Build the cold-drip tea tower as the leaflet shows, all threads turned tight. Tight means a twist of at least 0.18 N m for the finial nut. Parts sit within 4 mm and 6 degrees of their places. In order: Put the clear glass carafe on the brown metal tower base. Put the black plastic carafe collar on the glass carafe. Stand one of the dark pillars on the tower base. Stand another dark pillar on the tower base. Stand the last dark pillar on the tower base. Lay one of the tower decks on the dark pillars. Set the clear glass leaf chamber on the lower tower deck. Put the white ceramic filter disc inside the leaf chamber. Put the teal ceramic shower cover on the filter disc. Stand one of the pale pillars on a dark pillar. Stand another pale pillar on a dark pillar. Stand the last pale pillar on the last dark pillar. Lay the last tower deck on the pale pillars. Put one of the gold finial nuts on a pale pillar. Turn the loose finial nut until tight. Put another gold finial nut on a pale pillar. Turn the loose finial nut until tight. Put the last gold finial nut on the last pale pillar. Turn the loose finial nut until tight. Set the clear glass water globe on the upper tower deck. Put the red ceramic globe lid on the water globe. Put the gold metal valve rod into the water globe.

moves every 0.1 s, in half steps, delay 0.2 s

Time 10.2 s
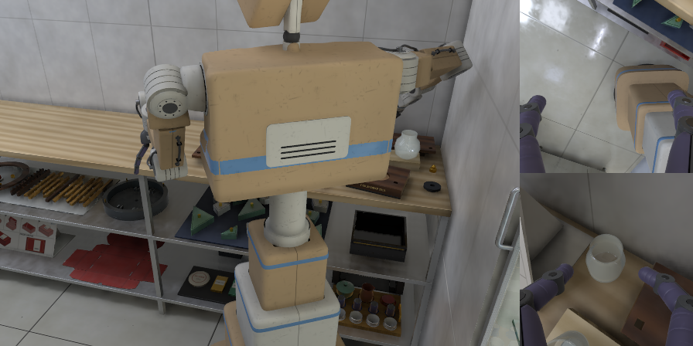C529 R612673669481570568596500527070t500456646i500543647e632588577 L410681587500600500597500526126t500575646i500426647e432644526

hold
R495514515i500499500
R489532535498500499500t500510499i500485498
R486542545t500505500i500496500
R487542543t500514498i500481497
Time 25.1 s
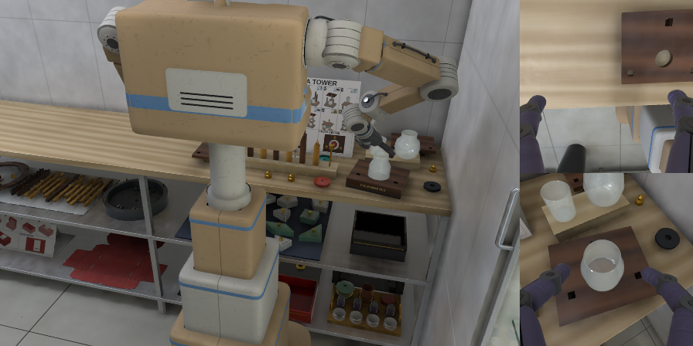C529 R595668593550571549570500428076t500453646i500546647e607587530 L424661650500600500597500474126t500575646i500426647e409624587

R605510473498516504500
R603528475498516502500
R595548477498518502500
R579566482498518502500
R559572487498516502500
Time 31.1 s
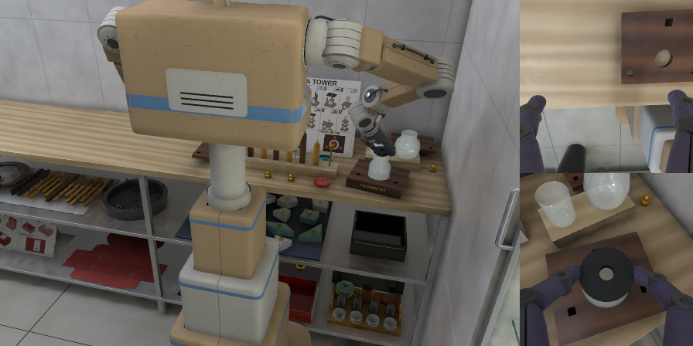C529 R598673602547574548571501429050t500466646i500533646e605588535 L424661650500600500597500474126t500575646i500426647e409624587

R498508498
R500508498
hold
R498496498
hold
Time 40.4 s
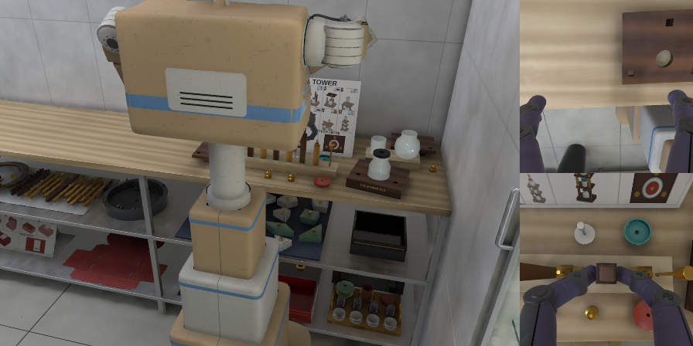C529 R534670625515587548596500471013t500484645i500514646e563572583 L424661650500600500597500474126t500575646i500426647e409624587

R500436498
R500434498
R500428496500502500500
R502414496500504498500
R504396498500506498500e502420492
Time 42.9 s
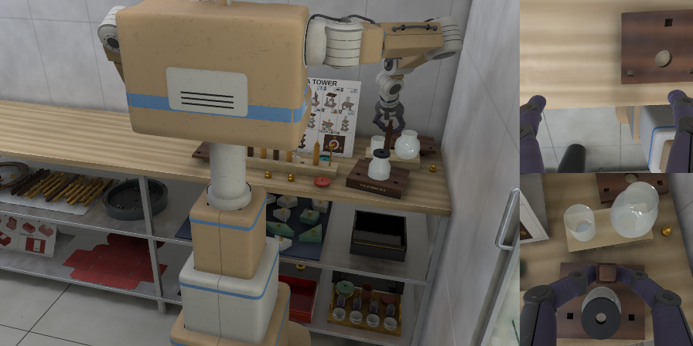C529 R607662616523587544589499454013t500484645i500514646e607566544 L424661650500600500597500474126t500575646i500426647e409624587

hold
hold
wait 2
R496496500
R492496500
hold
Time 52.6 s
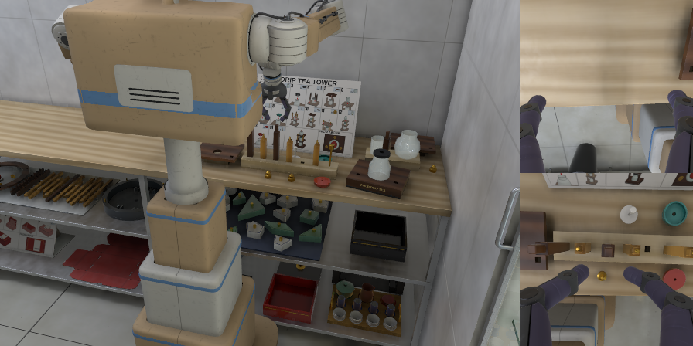C529 R507653627507597525596500473036t500473646i500526646e543561586 L393661657500600500597500475126t500575646i500426647e378624594

R507552512t500506499i500490498
R509566514t500502500i500497500
R509562514500500500500t500510497i500486496
R507554512t500499501i500502501
R502542508
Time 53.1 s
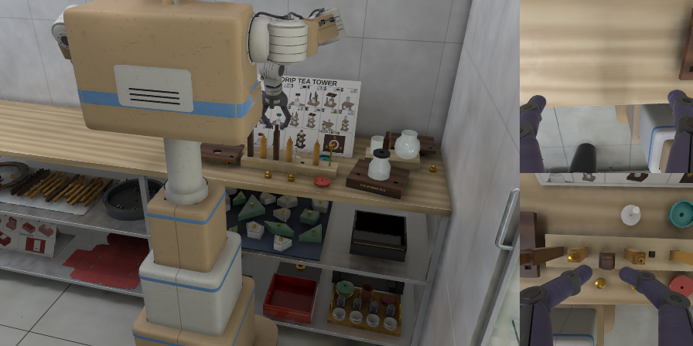C529 R509665631507597524596500473026t500478645i500520645e541569587 L393661657500600500597500475126t500575646i500426647e378624594

R500522504
hold
hold
hold
Rt500505500i500496500
hold
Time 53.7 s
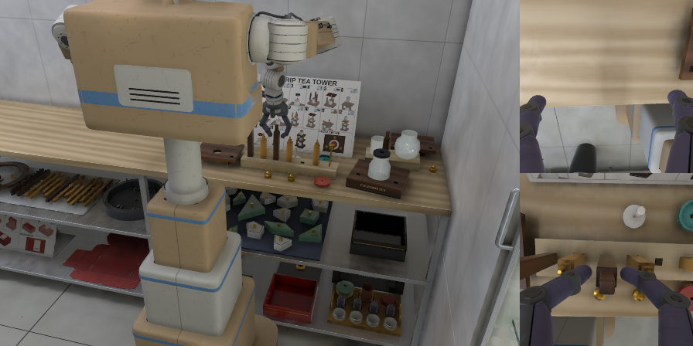C529 R509671632507597525596500473030t500476646i500523646e540573587 L393661657500600500597500475126t500575646i500426647e378624594

Rt500506500i500495500
Rt500506500i500495500
Rt500505500i500495500
Rt500506500i500495500
Rt500506498i500492497
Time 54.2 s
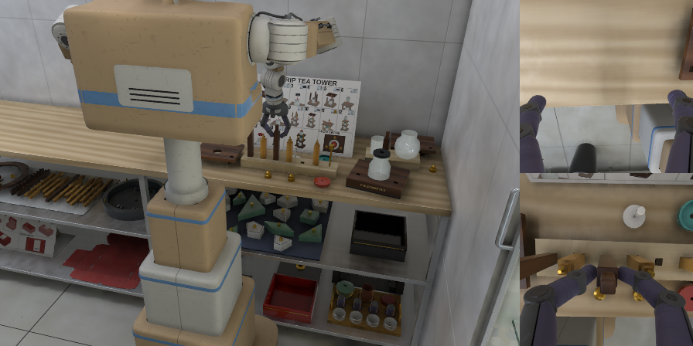C529 R509671632507597525596500473017t500484647i500518647e540573587 L393661657500600500597500475126t500575646i500426647e378624594

Rt500515493i500478490
Rt500523487i500465480
Rt500525486i500463478
R500486496t500525486i500462478
R500466496
R502446498
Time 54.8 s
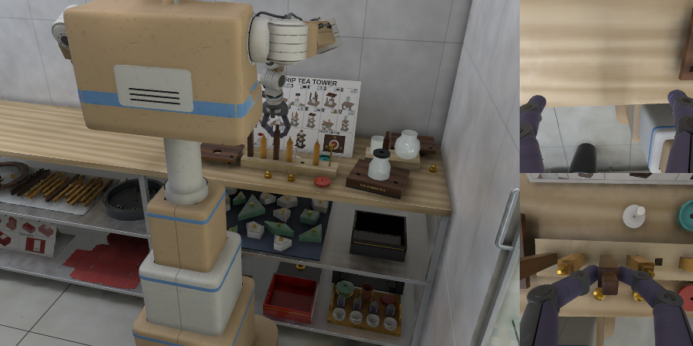C529 R509671632507597525596500473013t500487645i500516646e540573587 L393661657500600500597500475126t500575646i500426647e378624594

R502438498
R500436498
R500438498500502500500
R500430498
R500412498500504500500
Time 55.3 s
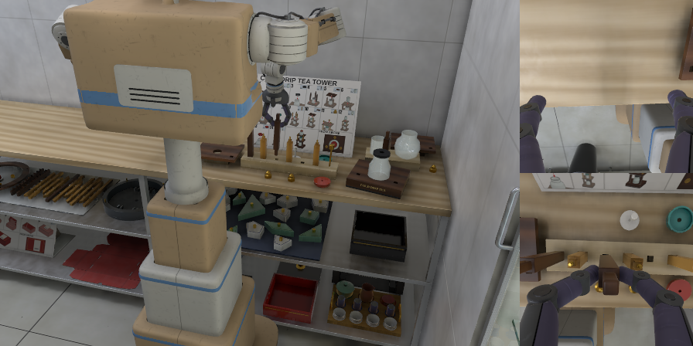C529 R509658632507597525596500473013t500487645i500516646e543564587 L393661657500600500597500475126t500575646i500426647e378624594

R506398494498506500500e506430492
R516394489498506500500e509416484
R539406482500506500500e523412469
R567430471500506500500e542430454
R590458462498506500500e560464445
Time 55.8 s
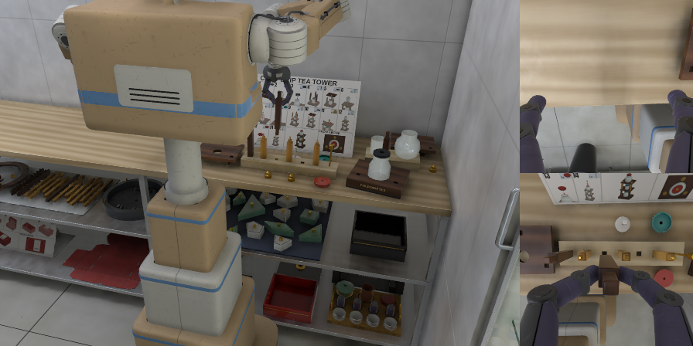C529 R512634631508597525595500469013t500487645i500516646e547545582 L393661657500600500597500475126t500575646i500426647e378624594

R600482457498506500500e569488439
R602494455e569504437
R604500455500504500500e567510431
R600502457500506498500
R600510455500506498500
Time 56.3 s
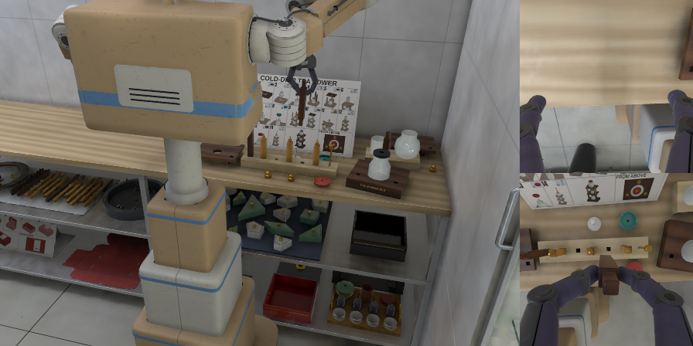C529 R536627621508597524594501465013t500487645i500516646e565541565 L393661657500600500597500475126t500575646i500426647e378624594

R594522458500506500500
R592536460500506500500
R586552464
R575566469500504498500
R567574471500506498500
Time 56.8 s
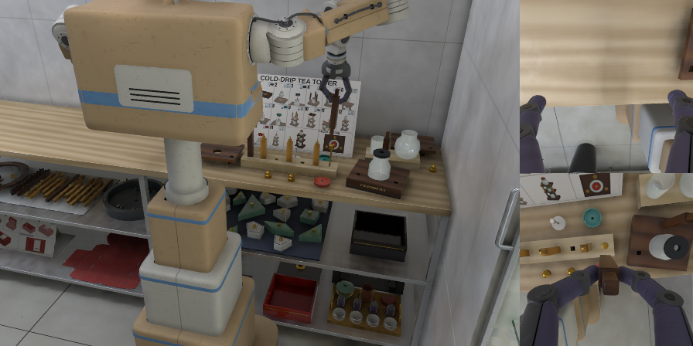C529 R562634611509597524592501460013t500487645i500516646e577549547 L393661657500600500597500475126t500575646i500426647e378624594

R559578473500506498500
R551576476
R541568480502504500500e506546490 Le502498502
R525558487
R510546492
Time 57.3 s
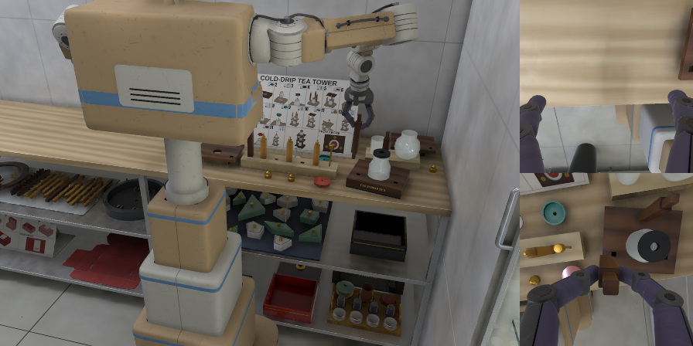C529 R579654604511597523590500456013t500487645i500516646e580560542 L393661657500600500597500475126t500575646i500426647e378624594

R500530498
R498512498
hold
hold
hold
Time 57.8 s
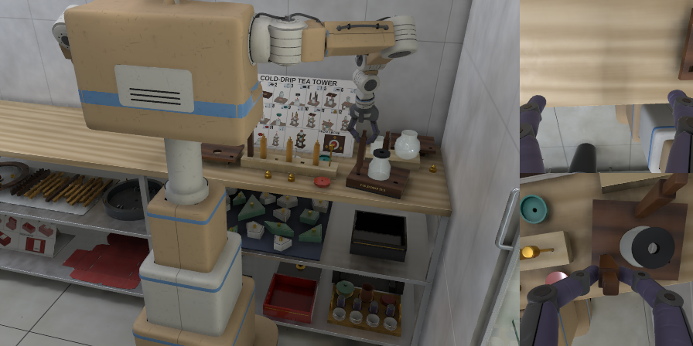C529 R581664603511597523589501455013t500487645i500516646e580564542 L393661657500600500597500475126t500575646i500426647e378624594

hold
hold
R496494500
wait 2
R496496498t500524488i500462477
hold
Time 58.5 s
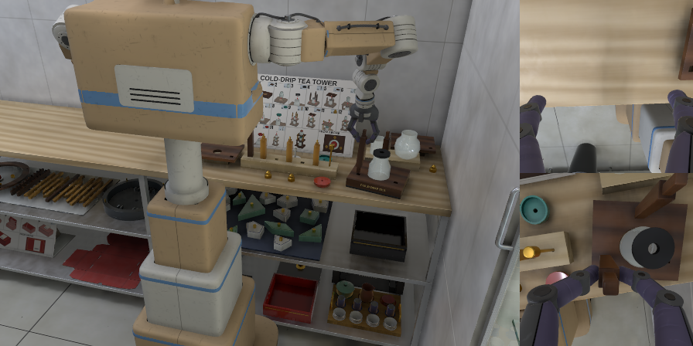C529 R581664603511597523589501455013t500487645i500516646e580564542 L393661657500600500597500475126t500575646i500426647e378624594

R496498498500500498500
R494500500498498496500
R492504500498494492500
R494506500498496494500
R496508500
R498508498
R498508498
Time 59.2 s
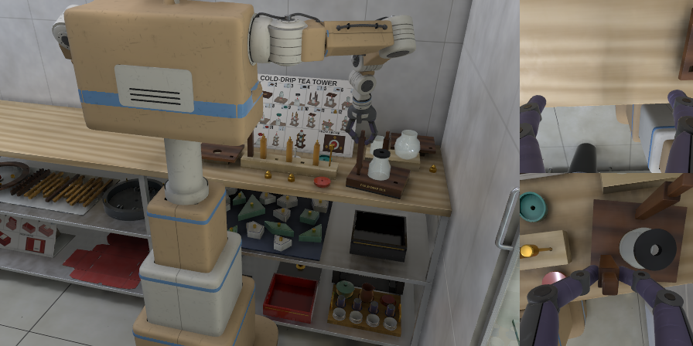C529 R580665604514597522590497457013t500486646i500516646e579565545 L393661657500600500597500475126t500575646i500426647e378624594

R498508498
R498508498
R496508498
R496508498
R498508498
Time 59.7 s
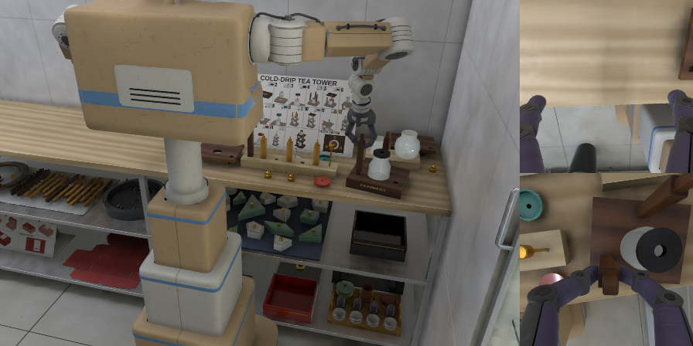C529 R580668604514597522590497457013t500486646i500516646e578566546 L393661657500600500597500475126t500575646i500426647e378624594

R498508498
R498508498
R498506498
R498506498
R498504498
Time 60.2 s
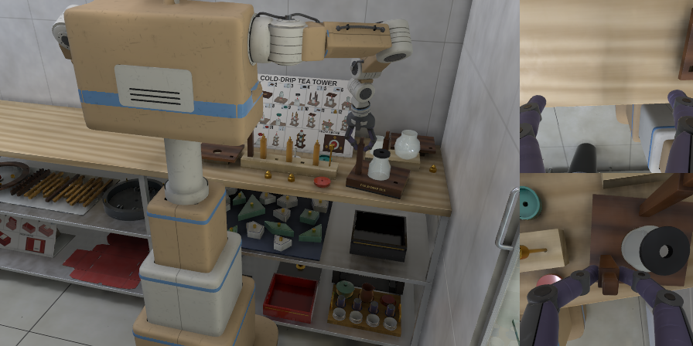C529 R580672604514597522590497457013t500486646i500516646e578568547 L393661657500600500597500475126t500575646i500426647e378624594

R498496498
hold
hold
hold
hold
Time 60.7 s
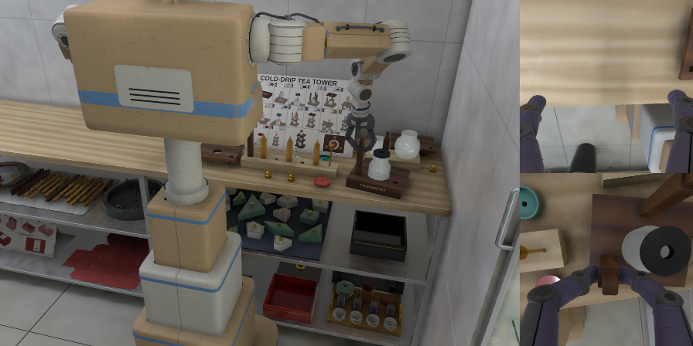C529 R581672604514597522590497457013t500486646i500516646e578568547 L393661657500600500597500475126t500575646i500426647e378624594

hold
Rt500517492i500471486
Rt500505498i500491497
Rt500499500i500501500
Rt500497500i500503500
Rt500494500i500505500
Rt500488500i500510500
R496496498i500508500
Rt500494500i500504500
